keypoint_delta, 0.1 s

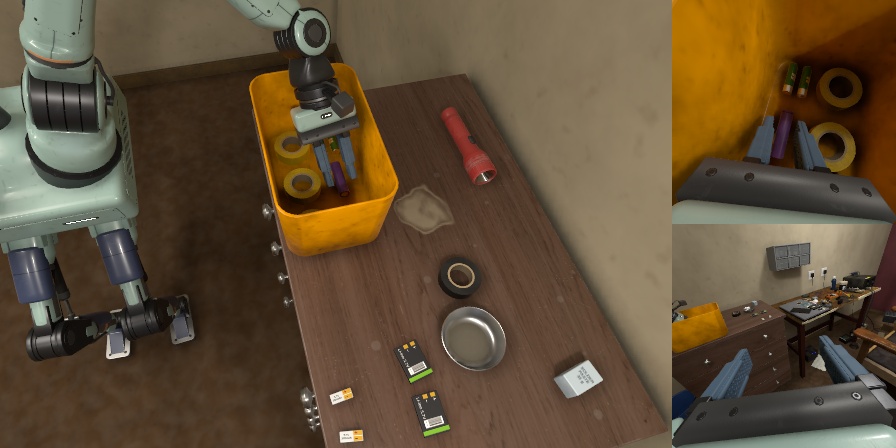R -536 413 94, 94 23 -27, -26 -6 -96, 94. L 23 596 432, 27 82 -50, -94 10 -34, 30. Camera 627, 2 87 49, 100 -3 0

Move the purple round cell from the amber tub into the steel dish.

L501506499500500501500500501
